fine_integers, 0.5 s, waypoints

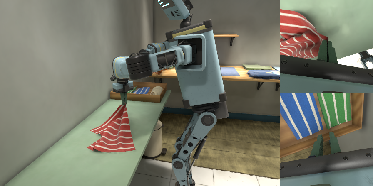R 465 -328 117, 27 0 -96, 96 -2 27, 18. L 370 294 124, -1 1 -100, -62 -79 0, 2. Base. Camera -32 1307 548, 27 -91 -32, -96 -28 -3
46485,-32830,11689,20960,20632,2870,1819,37014,29433,12386,-29641,10250,141,174,0,0,0

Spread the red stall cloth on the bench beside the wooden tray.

46463,-32862,11655,20960,20634,2877,1819,38449,20887,10031,-29324,11117,-4,0,-1,13,0
